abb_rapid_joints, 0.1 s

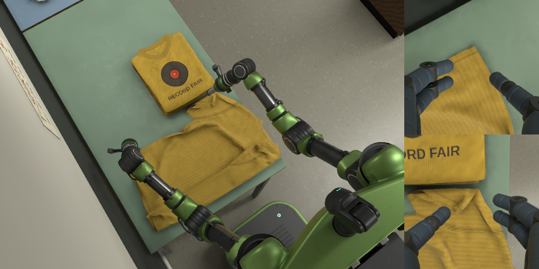R joints -1 36 67 40 -85 88, 748 -136 933, 31 0 -95, 0 -100 0, 52, tips 0 -35 145, 12 34 146, -12 34 147. L joints 14 31 78 22 -72 125, 719 362 934, 15 21 -97, 82 -58 0, 44, tips 0 31 145, 12 -30 146, -12 -30 147. Torso joints 642. Base. Camera 155 356 2715, 24 -16 -96, -59 -81 -1
T_ROB_R: MoveAbsJ [-1.2,36.4,67.0,39.9,-85.5,87.6], vmax, fine, tool0;
T_ROB_R: g_MoveTo 52.0;
T_ROB_R: Set_thumb [0.0,-35.0,145.4];
T_ROB_R: Set_index [11.5,34.1,146.4];
T_ROB_R: Set_middle [-11.5,34.2,146.5];
T_ROB_L: MoveAbsJ [13.9,30.6,77.5,22.2,-71.6,125.4], vmax, fine, tool0;
T_ROB_L: g_MoveTo 44.0;
T_ROB_L: Set_thumb [0.0,31.0,145.2];
T_ROB_L: Set_index [11.5,-30.1,146.3];
T_ROB_L: Set_middle [-11.5,-30.0,146.5];
Set_torso [642.4];
Set_base [0.0,0.0,0.0];

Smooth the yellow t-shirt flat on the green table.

T_ROB_R: MoveAbsJ [-1.3,36.3,66.7,39.9,-85.2,87.4], vmax, fine, tool0;
T_ROB_R: g_MoveTo 52.4;
T_ROB_R: Set_thumb [0.0,-35.4,145.4];
T_ROB_R: Set_index [11.5,34.4,146.4];
T_ROB_R: Set_middle [-11.5,33.8,146.7];
T_ROB_L: MoveAbsJ [13.9,30.6,77.1,22.2,-71.2,125.3], vmax, fine, tool0;
T_ROB_L: g_MoveTo 44.5;
T_ROB_L: Set_thumb [0.0,31.3,145.2];
T_ROB_L: Set_index [11.5,-30.4,146.3];
T_ROB_L: Set_middle [-11.5,-29.7,146.7];
Set_torso [617.8];
Set_base [0.1,0.0,0.0];
